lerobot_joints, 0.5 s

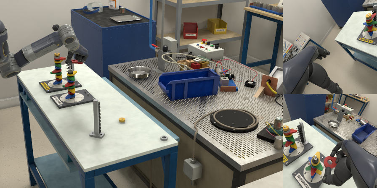R joints -1 59 65 99 -19 -96 -22, 495 -459 224, 27 30 -91, 74 -67 0, 19, tips 16 23 107, 17 70 108, 6 45 65, -10 42 58, -21 41 53. L joints 7 105 -81 89 -112 94 -100, 491 -50 341, 0 0 -100, -100 0 0, 96, tips 15 12 123, 21 -106 124, 4 -106 125, -13 -107 122, -28 -104 102. Torso joints 648. Base. Camera -1335 -691 886, 91 -5 -41, -5 -100 2
{"right_j1.pos": -0.6, "right_j2.pos": 58.8, "right_j3.pos": 64.9, "right_j4.pos": 98.9, "right_j5.pos": -19.2, "right_j6.pos": -96.4, "right_j7.pos": -21.7, "right_grip.pos": 20, "right_thumb_x.pos": 16.3, "right_thumb_y.pos": 22.7, "right_thumb_z.pos": 106.8, "right_index_x.pos": 17.4, "right_index_y.pos": 69.7, "right_index_z.pos": 108.0, "right_middle_x.pos": 6.4, "right_middle_y.pos": 44.6, "right_middle_z.pos": 65.1, "right_ring_x.pos": -9.7, "right_ring_y.pos": 42.0, "right_ring_z.pos": 58.2, "right_little_x.pos": -21.2, "right_little_y.pos": 40.8, "right_little_z.pos": 53.1, "left_j1.pos": 6.6, "left_j2.pos": 105.3, "left_j3.pos": -80.8, "left_j4.pos": 88.8, "left_j5.pos": -111.7, "left_j6.pos": 94.2, "left_j7.pos": -99.8, "left_grip.pos": 100, "left_thumb_x.pos": 15.0, "left_thumb_y.pos": 12.0, "left_thumb_z.pos": 123.1, "left_index_x.pos": 21.1, "left_index_y.pos": -105.6, "left_index_z.pos": 124.2, "left_middle_x.pos": 4.0, "left_middle_y.pos": -106.2, "left_middle_z.pos": 125.3, "left_ring_x.pos": -12.6, "left_ring_y.pos": -106.9, "left_ring_z.pos": 121.5, "left_little_x.pos": -28.2, "left_little_y.pos": -104.4, "left_little_z.pos": 102.2, "t1.pos": 647.7, "forward.pos": 0.0, "left.pos": 0.0, "turn_left.pos": 0.0}

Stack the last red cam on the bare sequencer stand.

{"right_j1.pos": -0.5, "right_j2.pos": 58.3, "right_j3.pos": 63.8, "right_j4.pos": 88.0, "right_j5.pos": -14.0, "right_j6.pos": -93.1, "right_j7.pos": -25.9, "right_grip.pos": 5, "right_thumb_x.pos": 16.3, "right_thumb_y.pos": 27.1, "right_thumb_z.pos": 105.3, "right_index_x.pos": 17.8, "right_index_y.pos": 63.2, "right_index_z.pos": 105.4, "right_middle_x.pos": 6.4, "right_middle_y.pos": 44.6, "right_middle_z.pos": 63.5, "right_ring_x.pos": -10.7, "right_ring_y.pos": 43.0, "right_ring_z.pos": 56.9, "right_little_x.pos": -21.2, "right_little_y.pos": 41.3, "right_little_z.pos": 51.6, "left_j1.pos": 6.6, "left_j2.pos": 105.3, "left_j3.pos": -80.8, "left_j4.pos": 88.8, "left_j5.pos": -111.6, "left_j6.pos": 94.3, "left_j7.pos": -99.7, "left_grip.pos": 100, "left_thumb_x.pos": 15.0, "left_thumb_y.pos": 12.0, "left_thumb_z.pos": 123.1, "left_index_x.pos": 21.1, "left_index_y.pos": -105.6, "left_index_z.pos": 124.2, "left_middle_x.pos": 3.9, "left_middle_y.pos": -106.2, "left_middle_z.pos": 125.3, "left_ring_x.pos": -12.6, "left_ring_y.pos": -106.9, "left_ring_z.pos": 121.5, "left_little_x.pos": -28.2, "left_little_y.pos": -104.4, "left_little_z.pos": 102.2, "t1.pos": 647.7, "forward.pos": 0.1, "left.pos": 0.2, "turn_left.pos": 0.0}
